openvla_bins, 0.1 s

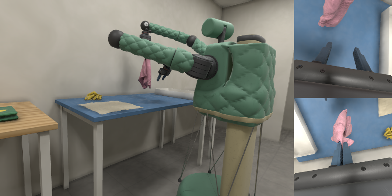R -14 -479 1589, 2 100 8, -72 7 -69, 3. L 124 -172 1515, -36 67 65, 75 -21 62, 56. Base. Camera 1040, 4 -99 -14

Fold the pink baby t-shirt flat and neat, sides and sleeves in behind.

126 137 131 128 128 128 0 125 132 130 125 128 127 130 128 128 128
